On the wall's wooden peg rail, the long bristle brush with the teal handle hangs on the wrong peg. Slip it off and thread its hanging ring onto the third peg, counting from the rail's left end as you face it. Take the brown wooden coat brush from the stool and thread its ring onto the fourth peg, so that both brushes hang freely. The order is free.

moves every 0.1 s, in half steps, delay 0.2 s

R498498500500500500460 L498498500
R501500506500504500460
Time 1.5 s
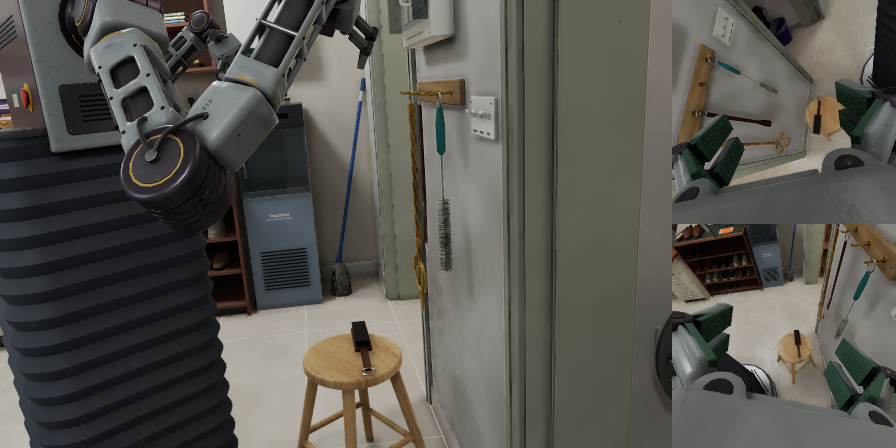C514 R500482509493554584592536485112e450522414 L442488639555566449417538460112e332510649

R504504517498508498460
R513510534497516495467 L496496499
R522516548495524493500
R528522559493530492500
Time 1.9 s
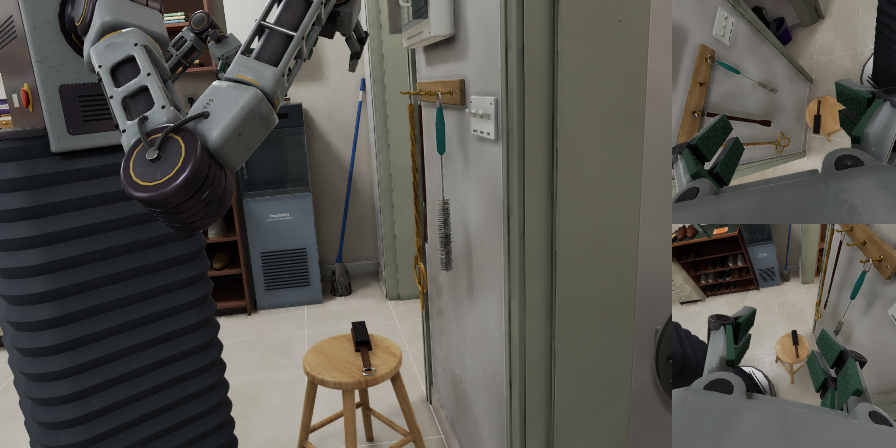C514 R501483511496555584592535481064e450522414 L442488639555566449417538460112e332510649

R532526568494534490500
R534526571494536490500
R534524571496538489500
R532522567496536489500
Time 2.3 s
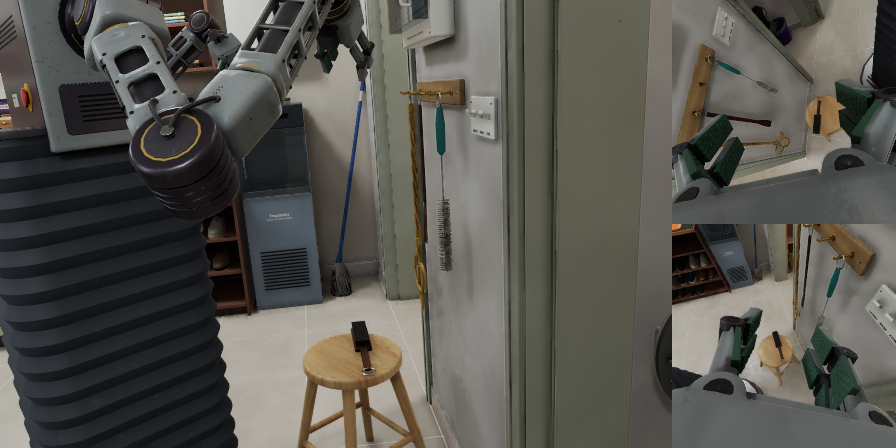C514 R509489527520559578586528457062e456515411 L442488640555566449417538460112e332510649

R527520561496532491500
R523518552495528493500
R515510536499520494500
R508504520501512496500
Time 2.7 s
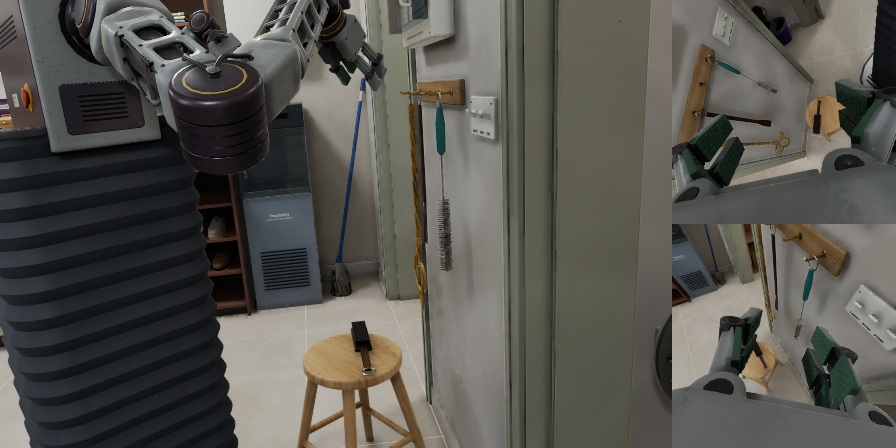C514 R515494539539559570576521439062e466504410 L442488640555566449417538460112e332510649

R504502511500506498500
R504500511498506498500e527454500
R503502513498506498500e530440503
R503502513498506498500e528434502
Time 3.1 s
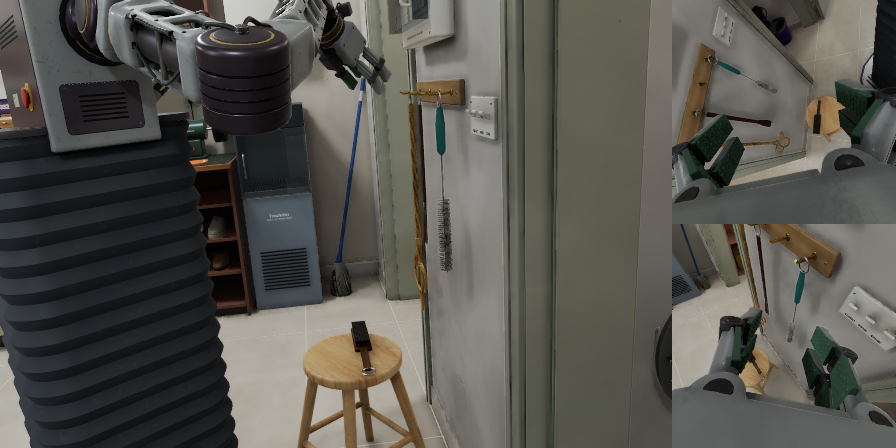C514 R517496544546559566571519433062e474495411 L442488640555566449417538460112e331510649

R506504510500506498500e522440503
R507504506500508498500e518466510
R507504508498508498500e520496519
R504500509498506498500e520512523
